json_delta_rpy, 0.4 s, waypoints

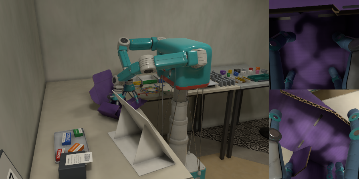R 388 -43 877, -2 -1 -100, 88 48 -2, 126, tips 0 -75 122, 76 0 121, 0 75 122, -76 0 122. L 509 29 841, 15 11 -98, 98 -17 13, 101, tips 0 50 124, 49 0 123, 0 -65 121, -51 0 122. Base. Camera 842 1508 1538, -28 -90 -34, -95 31 -1

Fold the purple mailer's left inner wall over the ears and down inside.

{"right": {"position": {"x": -0.6, "y": -0.2, "z": 0.2}, "rotation": {"roll": -0.1, "pitch": -0.1, "yaw": 0.0}, "index": {"index_x": -4.7, "index_y": 0.0, "index_z": 1.9}, "middle": {"middle_x": 0.0, "middle_y": 0.4, "middle_z": -0.2}, "ring": {"ring_x": 1.8, "ring_y": 0.0, "ring_z": 0.8}}, "left": {"position": {"x": -0.3, "y": 2.3, "z": -9.2}, "rotation": {"roll": 0.4, "pitch": -1.9, "yaw": 0.1}, "grip": 0.67, "thumb": {"thumb_x": 0.0, "thumb_y": 0.2, "thumb_z": 0.0}, "index": {"index_x": 0.0, "index_y": 0.0, "index_z": 0.5}, "middle": {"middle_x": 0.0, "middle_y": 21.7, "middle_z": 3.2}, "ring": {"ring_x": -0.8, "ring_y": 0.0, "ring_z": 1.2}}, "base": {"forward": 4.5, "left": 0.0, "turn_left": 0.0}}
